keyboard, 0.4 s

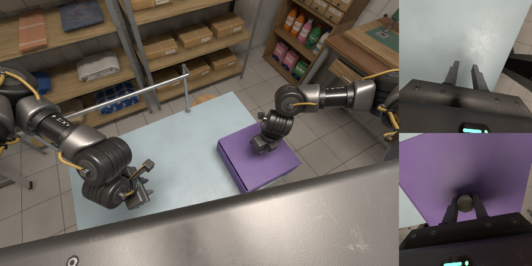R 251 692 318, 0 100 0, 90 0 43, 33. L -176 616 148, 16 96 24, 50 14 -86, 30. Base. Head -12 60. Camera 797, 0 87 50, 100 0 0

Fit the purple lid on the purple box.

R> d1 s2 x10
